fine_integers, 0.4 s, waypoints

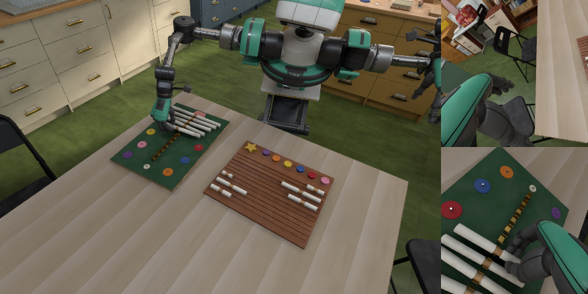R 456 -456 57, -33 10 -94, 92 -20 -34, 11, tips 15 33 125, 24 59 125, 7 59 125, -10 42 56, -22 42 51. L 454 366 318, 0 0 -100, -98 -18 0, 96, tips 15 12 123, 21 -106 124, 4 -106 125, -13 -107 122, -28 -104 102. Base. Camera 1214 -52 760, -69 -17 -70, -26 97 2
45640,-45604,5699,-22170,-17813,2837,1057,1470,3331,12473,2444,5858,12525,676,5916,12534,-1048,4201,5632,-2185,4164,5106,45409,36638,31783,24172,-20052,38,9600,1510,1201,12308,2106,-10567,12423,400,-10621,12530,-1251,-10690,12154,-2811,-10442,10219,0,0,0

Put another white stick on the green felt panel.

45746,-45666,4881,-22297,-17574,2916,0,1642,4853,12006,2287,5107,12252,614,5210,12239,-1015,4187,5631,-2122,4121,5133,45397,36645,31783,24171,-20053,40,9600,1511,1201,12308,2106,-10567,12423,400,-10621,12530,-1251,-10690,12154,-2811,-10442,10219,-3,-2,1
